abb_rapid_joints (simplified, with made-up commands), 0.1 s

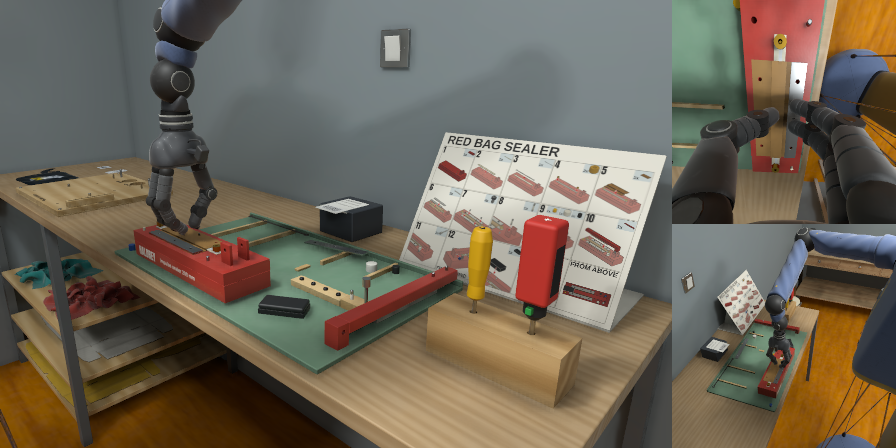R joints 85 16 -115 114 -67 -15 -5, 550 25 115, 0 0 -100, -98 -19 0, 12, tips 0 -18 177, 15 17 178, -15 17 178. Torso joints 899. Camera 261 -917 406, 54 79 -30, 82 -57 0
MoveAbsJ [85.1,16.4,-115.4,114.2,-67.2,-15.3,-5.0], v10, fine, tool0;
g_MoveTo 12.1;
Set_thumb [0.0,-17.9,176.6];
Set_index [15.2,16.6,178.2];
Set_middle [-15.2,16.8,177.9];
Set_torso [899.0];

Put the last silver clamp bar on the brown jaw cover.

MoveAbsJ [85.8,17.1,-115.9,109.5,-66.1,-12.7,-10.7], v300, fine, tool0;
Set_thumb [0.0,-17.8,176.6];
Set_index [15.2,16.1,178.1];
Set_middle [-15.2,16.9,177.8];
Set_torso [900.1];
